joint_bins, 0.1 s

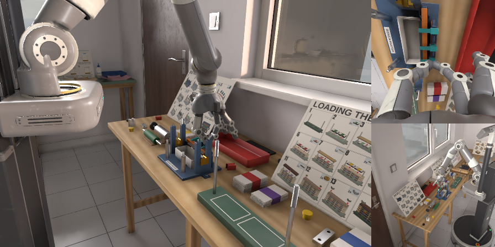R joints -16 34 0 121 -5 23 -8, 518 129 102, 8 2 -100, 95 29 9, 0, tips 0 -10 175, 30 99 175, 0 6 177, -30 99 175. Torso joints 755. Base. Camera 236 -723 463, 21 92 -32, 98 -22 2

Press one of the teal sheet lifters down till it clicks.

123 127 127 128 128 129 132 0 128 128 128 128 126 128 128 128 128 128 128 128 128 128 128 128
